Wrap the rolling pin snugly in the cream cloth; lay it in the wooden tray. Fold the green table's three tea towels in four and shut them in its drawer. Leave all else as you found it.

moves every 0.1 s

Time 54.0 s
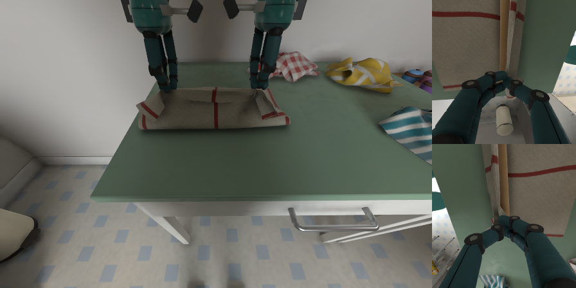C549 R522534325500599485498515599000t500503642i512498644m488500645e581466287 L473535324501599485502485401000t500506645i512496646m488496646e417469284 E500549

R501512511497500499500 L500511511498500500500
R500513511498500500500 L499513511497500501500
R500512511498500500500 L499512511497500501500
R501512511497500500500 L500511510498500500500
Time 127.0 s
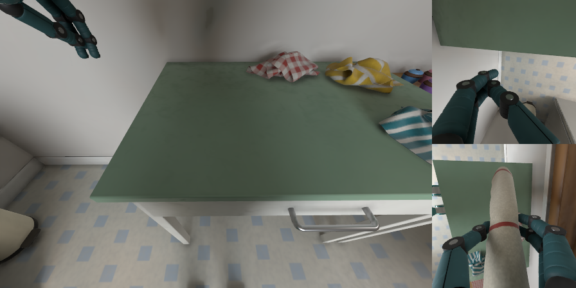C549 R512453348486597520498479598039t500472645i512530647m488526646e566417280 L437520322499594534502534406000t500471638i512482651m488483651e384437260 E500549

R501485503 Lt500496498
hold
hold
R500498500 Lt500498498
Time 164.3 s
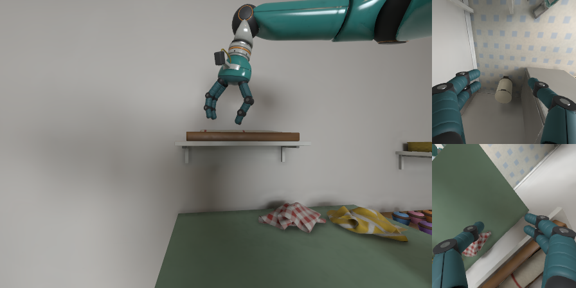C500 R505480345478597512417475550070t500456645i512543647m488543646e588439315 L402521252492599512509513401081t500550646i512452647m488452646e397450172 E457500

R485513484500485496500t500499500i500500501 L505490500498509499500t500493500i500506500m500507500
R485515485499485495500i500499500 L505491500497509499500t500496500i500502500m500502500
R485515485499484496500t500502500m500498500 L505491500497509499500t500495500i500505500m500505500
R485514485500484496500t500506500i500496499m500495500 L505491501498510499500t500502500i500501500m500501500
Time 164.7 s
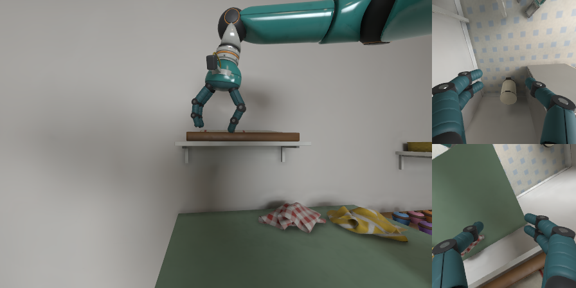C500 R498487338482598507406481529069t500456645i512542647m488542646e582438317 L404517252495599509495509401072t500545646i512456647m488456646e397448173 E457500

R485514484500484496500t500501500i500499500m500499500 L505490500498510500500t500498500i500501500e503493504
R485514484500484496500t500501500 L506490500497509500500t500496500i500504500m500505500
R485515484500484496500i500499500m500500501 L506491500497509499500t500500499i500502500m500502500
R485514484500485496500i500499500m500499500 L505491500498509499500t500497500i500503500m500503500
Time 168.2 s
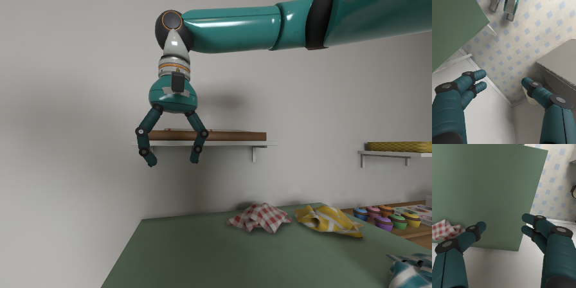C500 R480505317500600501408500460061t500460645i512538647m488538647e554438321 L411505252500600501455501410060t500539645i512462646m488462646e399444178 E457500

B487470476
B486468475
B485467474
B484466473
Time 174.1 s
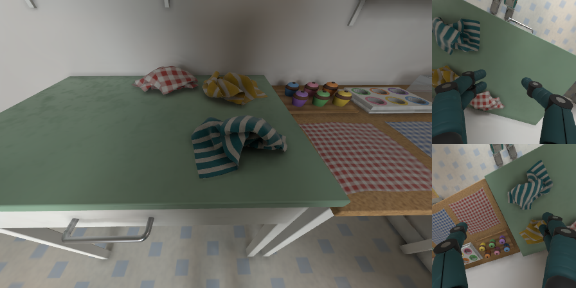C545 R547486310500600501406500533126t500426646i512573647m488572647e605419263 L452486309500600501407501464060t500539645i512462646m488462646e394425262 E500545

hold
R499501501500498500500t500501500i500499500m500499500 L501501499t500499500i500501500m500501500
R497503502500494500500t500507502i500495501m500495501 L505504498
R495507504500490500500t500505500i500495500m500496500 L509508497500501500500
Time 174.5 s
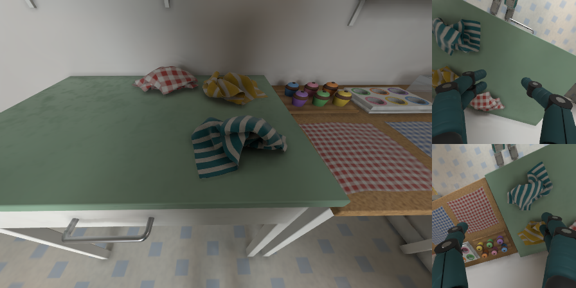C545 R547487311500600501404500527124t500429646i512570647m488570647e605419263 L454487308500600501407501464059t500539645i512462646m488462646e394425263 E500545

R494510505500488500500t500505501i500497501m500497501 L510510496t500495500i500504500m500504500
R493511506500488500500t500498499i500501499m500501499 L510511496500501500500t500499500i500501500m500501500
R493510506501488500500t500502499i500497499m500497499 L510511496t500494500i500504500m500504500
R493510505501488500500t500504501i500496501m500497501 L510511496500501500500t500499500i500501500m500501500
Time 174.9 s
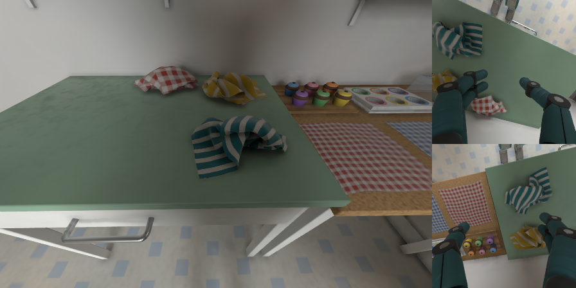C545 R544492313500600501400500509119t500431646i512567647m488567647e602422267 L458492306500600501406500466053t500535646i512465647m488465646e396426265 E500545

R494510505500488500500t500500499i500500499m500500499 L510511497t500501500
R494510505500489500500t500503500i500496500m500496500 L510511497500501500500t500501500
R494510505500489500500i500497499m500497499 L510510496
R494510505500488500500t500509500i500496500m500492500e493503506 L510510496500501500500t500499500i500501500m500501500
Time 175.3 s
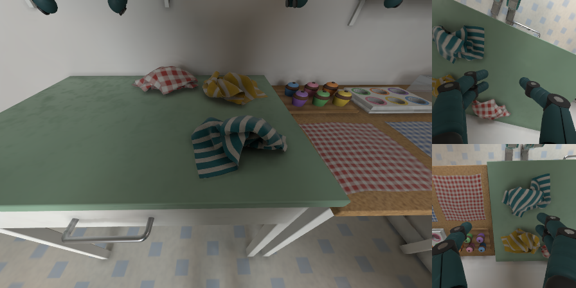C545 R541496316500600501400500491111t500435646i512563647m488563647e600425270 L463497305500600501406500467053t500535645i512465647m488465646e399428268 E500545

R494510505500488500500t500503500i500496500m500496500 L510511496500501500500t500495500i500504500m500503500
R493510505500488500500t500507499i500495500m500496500 L510511496t500499500i500501500m500501500
R494511505500488500500t500506500m500496500 L510511497500501500500i500501500m500501500
R494510506501488500500i500495500m500496500 L510511497t500501500i500501500m500501500
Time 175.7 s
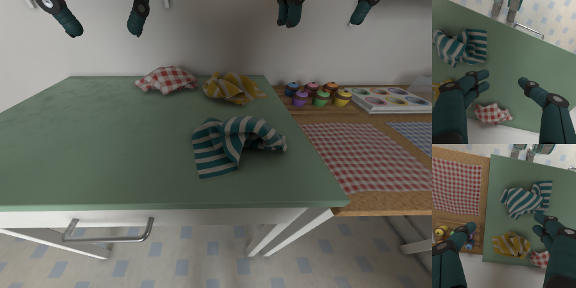C545 R538501318500600501404500473098t500443646i512558647m488558647e597428273 L467502304500600501405500468050t500534646i512467647m488467646e402430270 E500545

R494510506501489500500t500503500i500495500m500496500 L510511496500501500500
R493510505500489500500t500505500i500495500m500496500 L509511496500501499500t500499500
R493510505500488500500t500506500i500495500m500496500 L510511496t500495499i500503499m500503499e507501505
R494510506500488500500t500505500i500495500m500496500 L510510496500501500500t500499500i500501500m500501500
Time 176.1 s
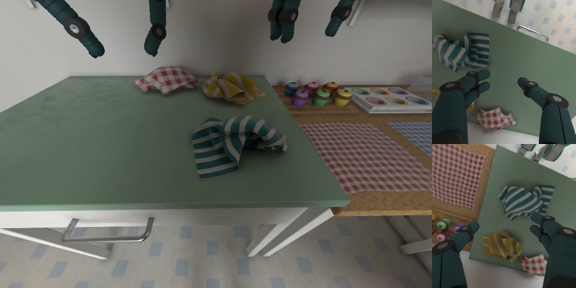C545 R535505320500600501410500456087t500449646i512553647m488553647e595431276 L472507302500600501405501469046t500531645i512469646m488469646e405431273 E500545

R494510505500488500500t500505500i500495500m500496500 L510510497t500494499i500505500m500504500
R494510505500488500500t500505500i500495500m500490500 L510510497500501500500t500500501i500500501m500500501
R494510505500488500500t500505500i500495500m500495500e492504505 L510511496500501500500t500495500i500503500m500503500
R494510505500489500500t500506500i500495500m500495500 L510511496500501500500t500501500i500501500m500501500
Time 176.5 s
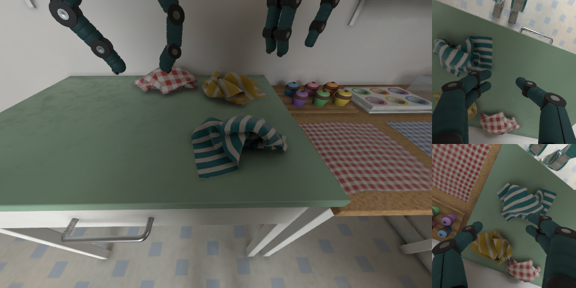C545 R532509322500600500420500440075t500455646i512547647m488546647e592434279 L476511300500600501404500471041t500528645i512471647m488471647e408433276 E500545

R494510505501489500500i500495500m500495500 L510511496500501500500t500501500i500501500
R494511505500488500500t500506500i500495500 L510511497500501500500t500501500m500501500
R494510506500488500500t500503500i500495500m500495500 L510510497
R493510506500488500500t500504500i500495500m500495500 L510510496500501500500i500501500
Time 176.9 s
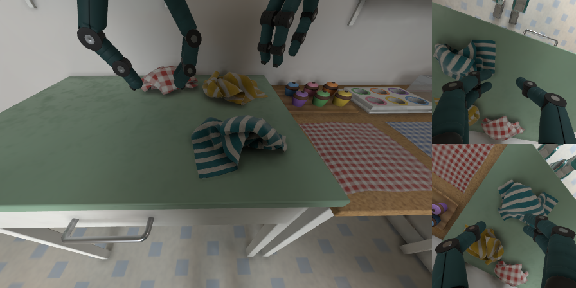C545 R530513325500600500430500429065t500460646i512542647m488542647e589437281 L480515299500600500404500472041t500529645i512472647m488471646e412435278 E500545

R493510505500488500500t500505500i500495500m500495500 L510511496t500496499i500504499m500503499
R494510505501488500500i500495500m500495500 L510511496500501500500t500499500i500501500m500501500
R494510505501489500500t500505500i500495500m500495500 L510511497t500495499i500504499m500504499
R494510505500489500500t500505500i500495500m500495500 L510511497500501499500t500501500i500500501m500499500
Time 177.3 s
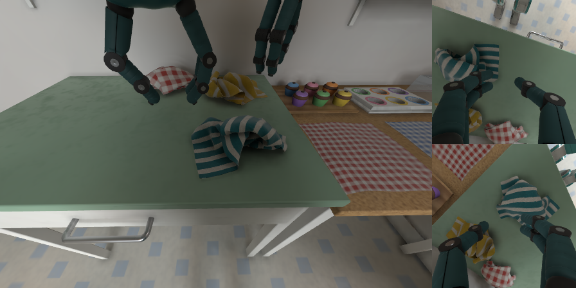C545 R527518327500600500446500416053t500466646i512535647m488535647e586441283 L485521297500600500404500473035t500526645i512475646m488474646e417438281 E500545

R494510505500488500500t500505500i500495500m500495500 L509511496t500496500i500504500m500503500
R494510506500488500500t500506500i500495500m500495500 L509510496500501500500t500501501i500500501m500499501
R494510506500488500500i500495500m500495500 L510510496t500496499i500503499m500503500
R494511505500489500500t500505500i500495500m500495500e491505504 L510512496500501500500t500501500i500501500m500499500
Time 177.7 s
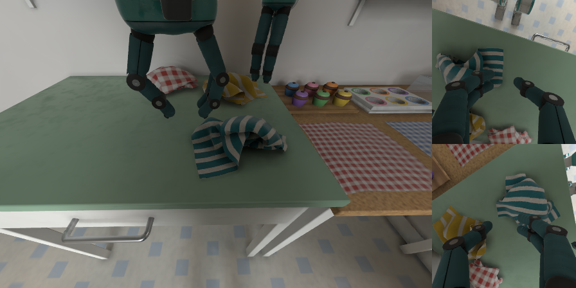C545 R524523330500600500462500407041t500472646i512530647m488530647e582445285 L489525296500600500403500475032t500524645i512476646m488475646e420441283 E500545

R494514503501493500500i500495500m500494500 L509514496t500497499i500503499m500502499e511505504
R494516503501495500500t500503500i500495500m500495500 L509516496t500502501i500499500m500499500
R494517503500496500500t500504499i500498500m500497500 L509517496t500496499i500503499m500504499
R494518502500496500500t500502500i500499500 L508519496t500499501i500501501m500503501
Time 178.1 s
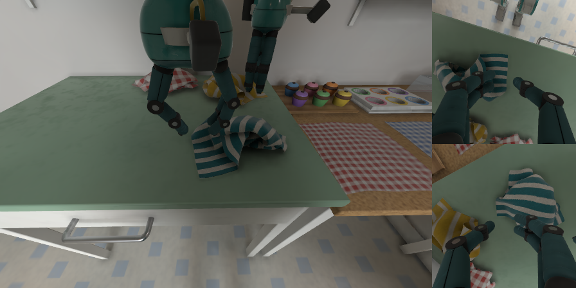C545 R521530331500600500469500405032t500476646i512525647m488524647e578449287 L493533294500600500403500475029t500523645i512478646m488476646e425444285 E500545

R495518503500496500500t500504499i500498499m500497499 L508517497t500496499i500503500m500503500
R494518503500496500500t500508498i500494499m500494499 L509517496t500501501i500499501m500499501
R494517503500496500500t500501500i500496500m500497500 L509518495t500498500i500502500m500501500
R495515503501497500500t500505498i500496499m500496499 L507515496t500492498i500506498m500506498
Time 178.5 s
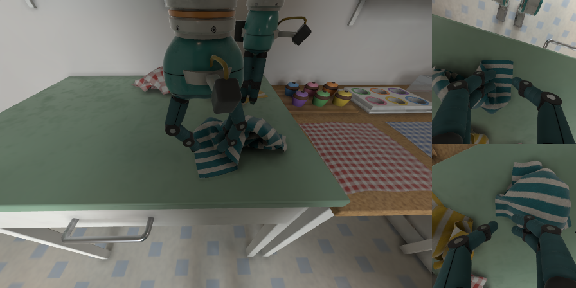C545 R519537332500600500475500403023t500481645i512521646m488521646e575454288 L496540292500600500403500475027t500522645i512479647m488477646e430450286 E500545

R498509501t500497501i500500501m500500501 L504508498t500500501i500501500m500501500
Lt500502501m500500501
R500499500500500500500 Li500497501
Rm500501500
hold
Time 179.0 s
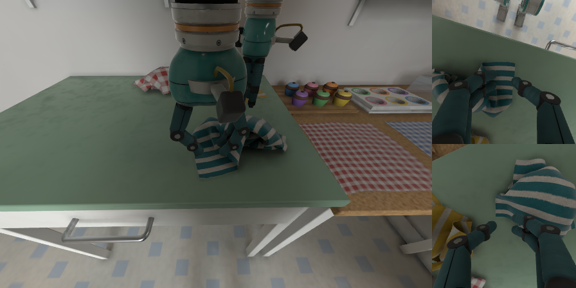C545 R518539332500600501476501403026t500479645i512522647m488521647e574456288 L498542292500600500403500475025t500521645i512480646m488479647e431451287 E500545

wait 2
R500499500 L500499499
R500498499 L500498499
hold
R500500500
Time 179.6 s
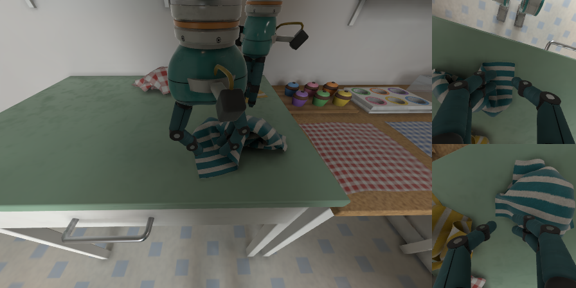C545 R518539332500600501476501403026t500478645i512522647m488521647e574456288 L498541292500600500403500475026t500522646i512479647m488479647e431451287 E500545

hold
Ri500499500m500499500
R500504500500501500500 L500504500
R499510500501502500500t500501500i500499500 L500509500500500501500m500501500
R499514500501504499500t500503499i500498499m500498499 L500512500500499502500
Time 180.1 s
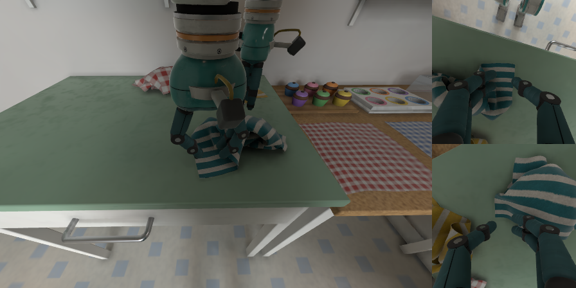C545 R518542332500600501474501403025t500479645i512521647m488520647e574457288 L497544292499600500403499475025t500522646i512479647m488479647e432452287 E500545

R499515500501504499500t500506498i500495498m500495498 L501513500500499502500
R499515500501504500500t500502499i500498499m500498499e495505501 L501513500500499502500e508505501
R498515499501504500500t500505499i500496499m500496499 L500513500i500501500e507505501
R498514500501504500500t500500501i500500501m500501501 L500512500500499501500
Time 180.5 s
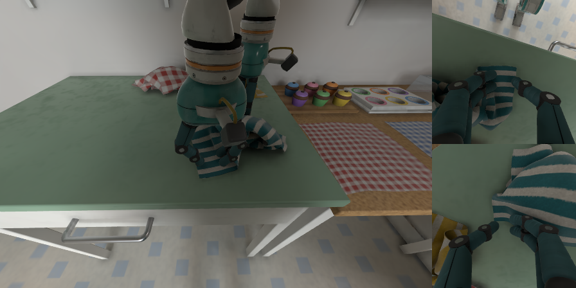C545 R517548332501600503468503405016t500484644i512517645m488517645e572459289 L498549292496600500404496473025t500522646i512480646m488480647e435455287 E500545

R499515500501504500500t500506498i500496499m500496499 L500513500499498501500
R499511500501503500500t500497501i500502501m500502501 L501510500499499501500
Ri500501501m500501501 L500504500500500501500
Rt500496502
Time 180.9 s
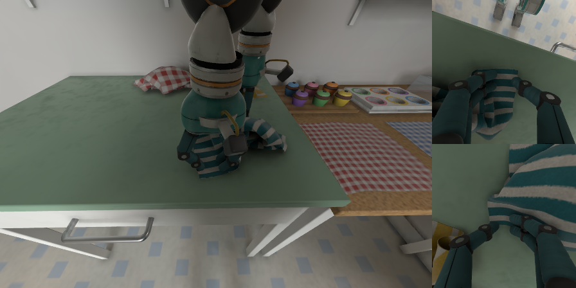C545 R517552332501600503465504407018t500482645i512517646m488517646e571462289 L498553292495600499404495472025t500522646i512480646m488480647e436458288 E500545

hold
hold
R500503500 L500502500
R500506500 L500505500
R500507500 L500506500
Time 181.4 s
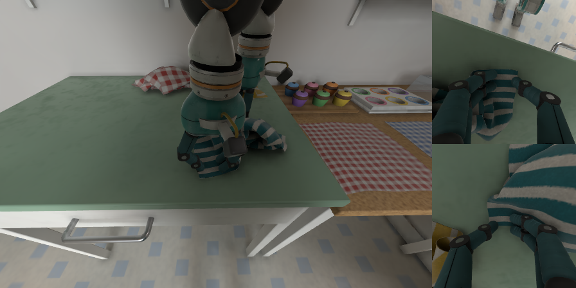C545 R517553332501600503465503407019t500482645i512518647m488518647e571463289 L498554292495600499404495472025t500522646i512480646m488480647e437458288 E500545

R500506501 L501505500
R500506500 L501505500
R500506500 L500505500
R501505500 Li500498501
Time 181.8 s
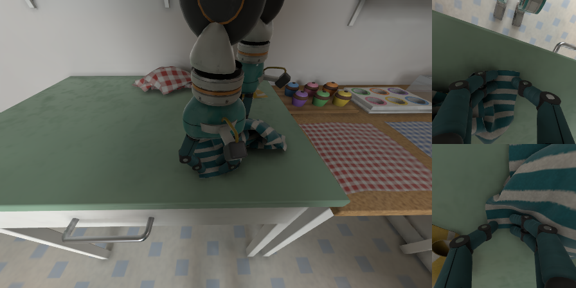C545 R517555332501600504465504407019t500482645i512517646m488517646e570465289 L498555292495600499404495472023t500522646i512482646m488481646e437459288 E500545

hold
Li500497502
Li500496502m500498501
Rt500504500i500497501m500497501 Lt500496500i500501502m500502501
R501503501t500505500m500496501 Lt500495500i500502501m500504501
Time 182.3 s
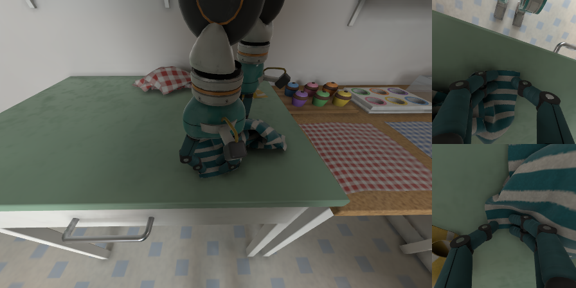C545 R517555332500600503465503407015t500483646i512515646m488516646e570465289 L498555292496600499404496472020t500520646i512483646m488482646e437459288 E500545

Rt500505500i500496501 Lt500495500i500503501
R501503501501500499500t500505500i500496500m500496500 Lt500495500i500503501m500505500
Rt500505500i500495500m500495500 Lt500495500i500503501m500504500
Rt500506500m500495500 Lt500495500i500503501m500504500
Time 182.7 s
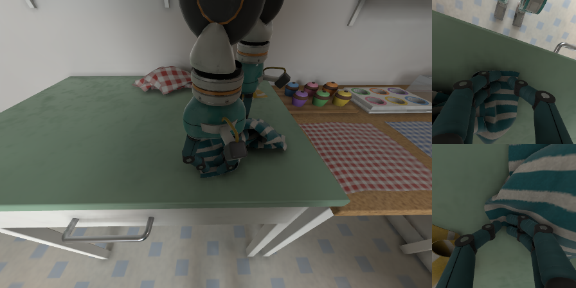C545 R517555332501600504465504407007t500487646i512512646m488511646e570465289 L498555292496600499404496472011t500515646i512487646m488487646e437459288 E500545

Rt500506499i500496500m500496500 Lt500495500i500503501m500504501
Rt500506499i500496500m500496500 Lt500494500i500503501
Rt500506499i500496500m500496500 L499503500t500494499i500503500m500505500
R501500500t500505500i500496500m500496500 L498501500t500493500i500504501m500506500
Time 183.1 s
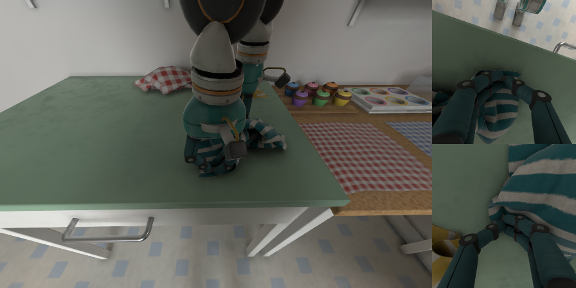C545 R517555332501600504465504407000t500494645i512507646m488506646e570465289 L498555292495600499404495472003t500510646i512491646m488490647e437459288 E500545

R501497500t500504500i500496500m500496500 L498498500t500498499i500504500
R500494500t500504500i500496500m500495500 L499495500i500505500m500506499
R500492500i500495500 L500493500i500506500m500506500
R501489499i500495500 L499491500i500505500m500505500
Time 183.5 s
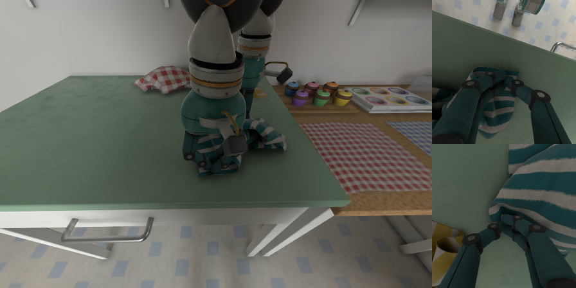C545 R517552332501600504465504407000t500496646i512504647m488504648e571463289 L498552292495600499404495472000t500509645i512496647m488497647e436458288 E500545

R501487498t500510495i500494497m500492496 L498489500t500499500i500501500m500501500
R501486497t500518490i500488493m500485492 L498488501t500490496i500506496m500506496
R502487497t500524485i500483490m500480489e503488499 L498488501t500482491i500512493m500512493
R502487498i500485492 L498488500t500480489i500513492m500513492
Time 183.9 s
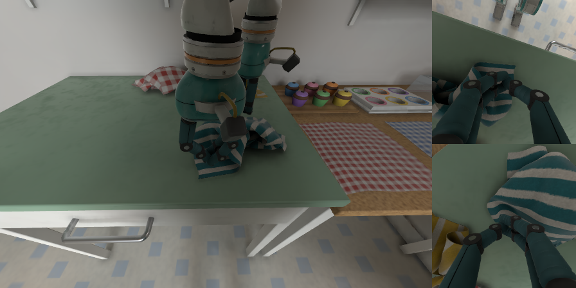C545 R518547331501600504465504407000t500499645i512501645m488502647e573459288 L497548292495600499404495472000t500505644i512499645m488499646e434454287 E500545

R501487498t500521487 L498489500t500481489i500514493m500514492
R501493498 L498494500
Rt500497501i500503501m500502500 Lt500485491i500512494m500511494
R500501500t500495501 Lt500491496i500506497m500506497
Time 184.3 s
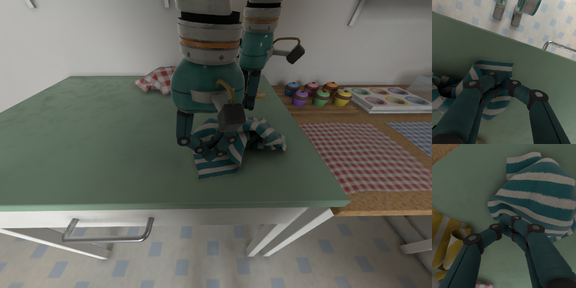C545 R518543331501600504465504407000t500498645i512502646m488504647e574456288 L496545292495600499404495472000t500504644i512500645m488500645e433452287 E500545

Lt500498498i500501499m500501499
Lt500502500i500498500m500498500
Rt500503498i500498499m500497498 Lt500501500i500499500
Rt500501499i500499500m500498499 Lm500499500
R500502500t500499500i500501501m500499500
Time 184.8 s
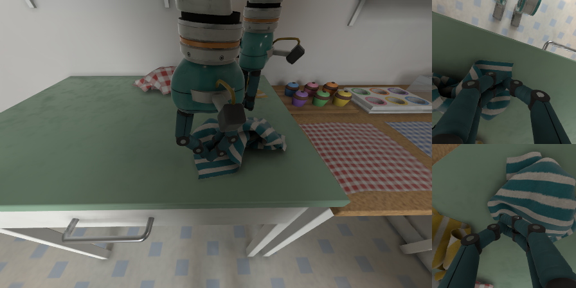C545 R518543331501600504465504407000t500497644i512502646m488503646e574456288 L496544292495600499404495472000t500506644i512497645m488497646e433452287 E500545

Rt500499500i500501500m500499500
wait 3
Rm500499499
Lm500501500
hold
Rt500500499
Rt500497500i500504501m500502500 Lt500502500i500497500m500497500
Rt500488501i500513502m500510501 Lt500510501i500489501m500489501
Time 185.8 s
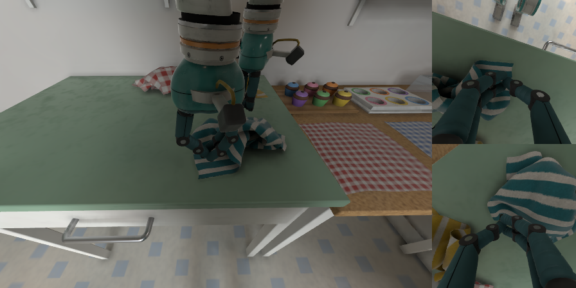C545 R518544331501600504465504407000t500495644i512503646m488504646e574456288 L496545292495600499404495472000t500507644i512496645m488496646e433453287 E500545

Rt500481501i500515501m500517501 Lt500517501i500486501m500483501
Rt500483501i500518501m500517501 Lt500516501i500482501m500482501
Ri500512500
Rt500496500i500507500 Li500493500m500494500
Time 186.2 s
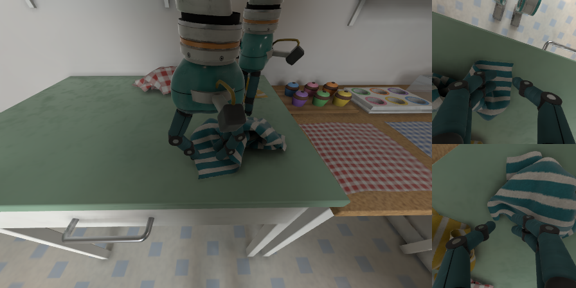C545 R518544331501600504465504407028t500476645i512522647m488521647e574456288 L496545292495600499404495472029t500524645i512478647m488478647e433453287 E500545

Rt500499500 Lt500501500
hold
hold
R500505500500495500500t500501500 L502505500
R501511501500490500500i500499500m500500499 L503511499500501500500
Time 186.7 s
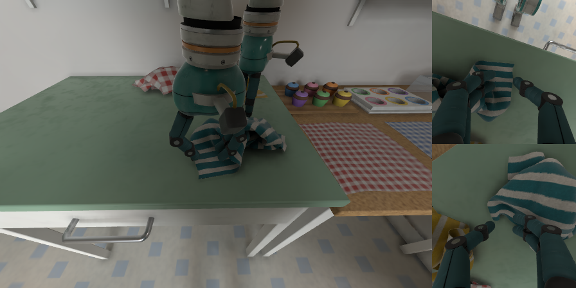C545 R518545331501600504469504405030t500476645i512523647m488522647e574457288 L497546292495600499404495472030t500524645i512477646m488477647e434453287 E500545

R502514502500488500500 L503513499500502500500e506506501
R502513503500487500500 L502512499e506505501
R501512502500488500500 L503512499500501500500
R501512501500489500500 L502512498500502500500
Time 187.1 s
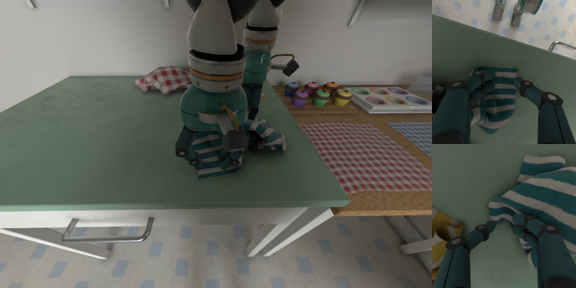C545 R519551331500600504487504401029t500477645i512522647m488522646e574461288 L498552291495600499403495475030t500524645i512477646m488477647e436456288 E500545

R501507501500493500500 L501507499
R500502501
hold
hold
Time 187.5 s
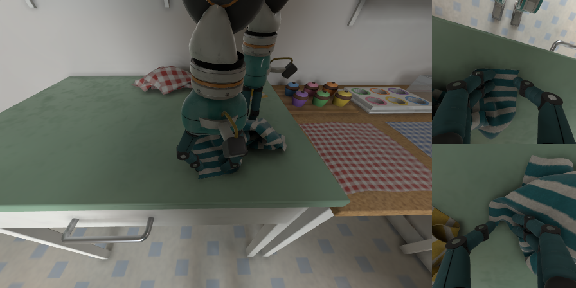C545 R519552332500600504492504400029t500477645i512522647m488522646e573463288 L498553291495600499403495475030t500524645i512477646m488477647e437457288 E500545

R500503500 L500502500
R500506500 L500504500
R500507500 L500505500
R500506500 L500505500
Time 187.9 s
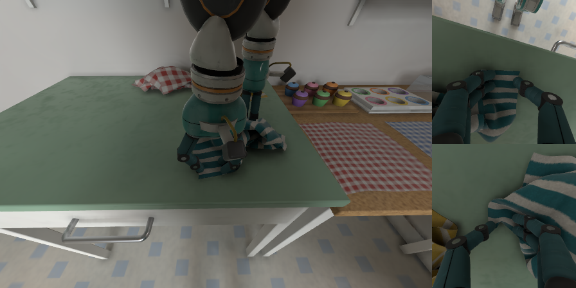C545 R519554332500600504491504400029t500477645i512522647m488522646e573464288 L498554291495600499403495475030t500524645i512477646m488477647e437458288 E500545

R500506500 L500505500
R500506500m500500501 L500504500
L500504500
hold
Li500498501
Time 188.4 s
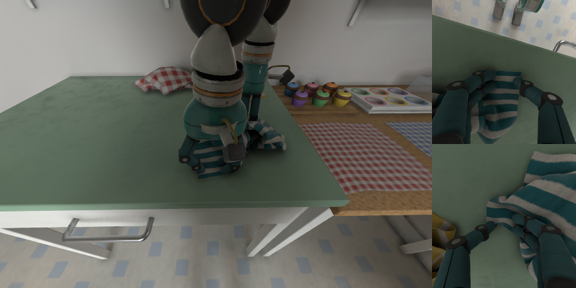C545 R519555332500600504491504400028t500477645i512521646m488521646e573465289 L498555292495600500403495475029t500524645i512479646m488478646e437459288 E500545

Li500497502m500498501
Rt500504500i500497500m500497500 Lt500496500i500501502m500502501
Ri500496500m500496500 Lt500495500i500502501m500503501
Rt500505500 Lt500495500i500503501m500504501
R501503501t500505500i500496501m500496501 Lt500495500i500504501m500505500
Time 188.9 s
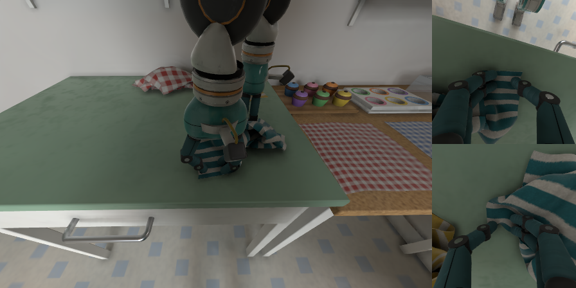C545 R519555332500600503491503400022t500480645i512519646m488518646e573465289 L499555292496600500403496475023t500520645i512480646m488481646e437459288 E500545

R501503501t500505500m500497501 Lt500495500m500505500
Rt500505500i500497501m500497501 Lt500495500i500504500m500505500
Rt500505500i500496500m500496500 Lt500495500i500504500m500504500
Rt500505500i500496500m500496500 Lt500495500i500503501m500504500
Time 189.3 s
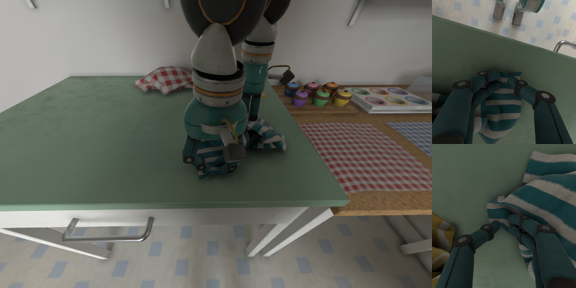C545 R519555332500600503491503400011t500486645i512514646m488514646e573465289 L499555292496600499403496475011t500514645i512486646m488487646e437459288 E500545

Rt500505500i500496500m500496500 Lt500495500i500503501m500504500
Rt500505500i500496501m500497501 Lt500495500i500503501
Rt500505500m500496501 Lt500495500i500504501m500504501
Rt500505500i500496500m500496500 Lt500499499i500504500m500505500
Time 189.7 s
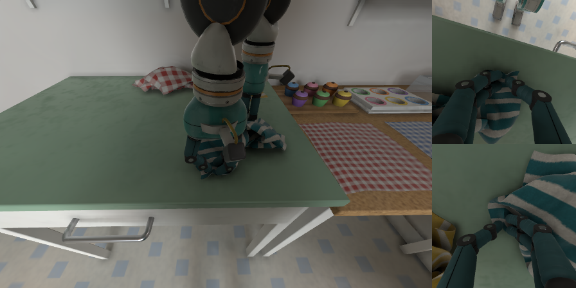C545 R519555332500600504491504400003t500490646i512511647m488511647e573465289 L498555292495600499403495475003t500510646i512489646m488490647e437459288 E500545

Rt500502500i500495500m500495500 Li500505500m500505500
Rt500500499i500494500m500494500 Lt500501500i500505500m500506500
Rt500500499i500499500 Li500504500m500506499
Rm500494499 Lt500501500i500504500m500506499
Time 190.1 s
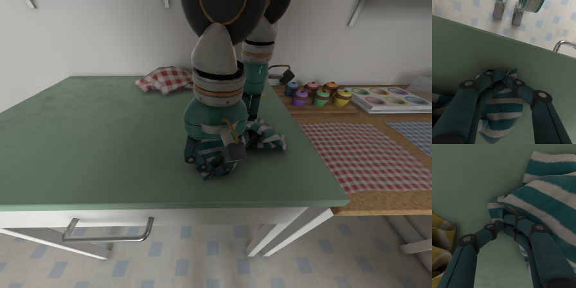C545 R519555332500600504491504400000t500490646i512508647m488506647e573465289 L498555292495600499403495475000t500511645i512494646m488495647e437459288 E500545

Ri500498499m500499499 Li500505500m500505500
Rt500510496i500492497m500494497
Rt500517491i500486494m500489494 Li500504500
Rt500522488i500482492m500485492 Lt500491497i500505498m500506497
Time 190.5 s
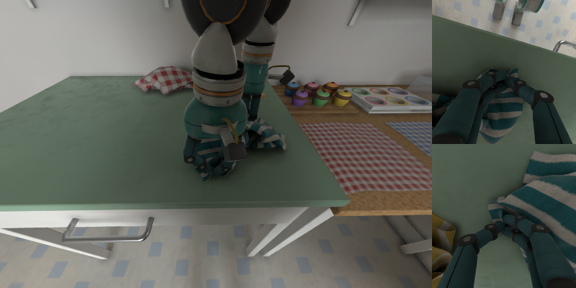C545 R519555332500600504491504400000t500493645i512506646m488501645e573465289 L499555292495600499403495475000t500513646i512497647m488499647e437459288 E500545

Lt500483492i500511494m500512493
Lt500476488i500516491m500517490
Lm500514492
Lt500479489i500515492
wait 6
R500500500 L499500500
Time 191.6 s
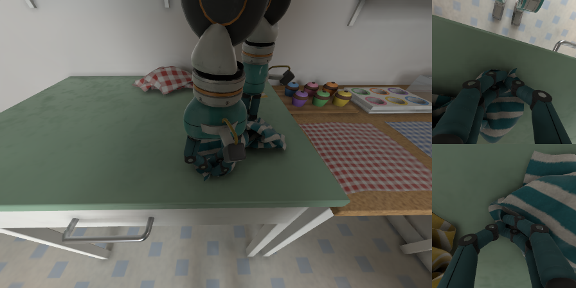C545 R519555332500600504491504400000t500494644i512506646m488499644e573465288 L498555292495600499403495475000t500509645i512497646m488502645e437459288 E500545

R500497500 L499497500
R500494500 L500495500
R500492500 L500493499i500516492
R501489498499502500500 L498491500
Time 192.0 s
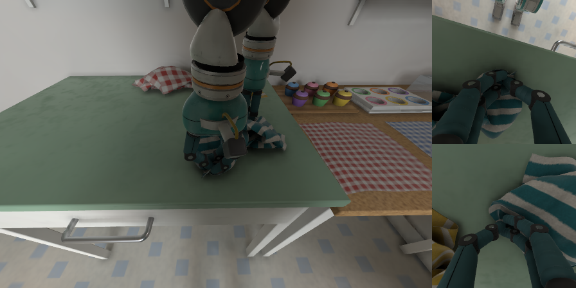C545 R519553332500600504491504400000t500494644i512506646m488499644e573464288 L498553291495600499403495475000t500507644i512497646m488505644e437458288 E500545

R502486497499505500500e503487499 L495489501
R503485497499507500500 L494488502
R503484497499507500500 L495487502
R503485496498507500500 L495488501
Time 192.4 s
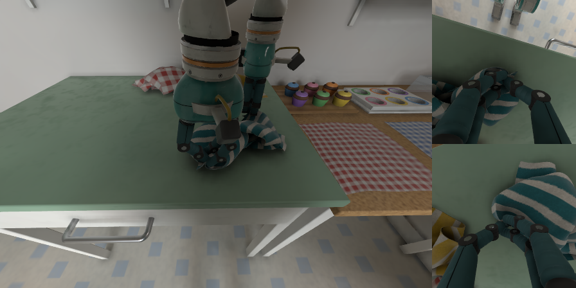C545 R520546331500600503482503402000t500494644i512506646m488499644e575458288 L496547292495600499403495476000t500507644i512497646m488505644e434454287 E500545

R503484496498507501500 L495488502
R503485496498507501500 L495488501
R503486497499506500500 L495488501
R501492498499504500500 L497493501
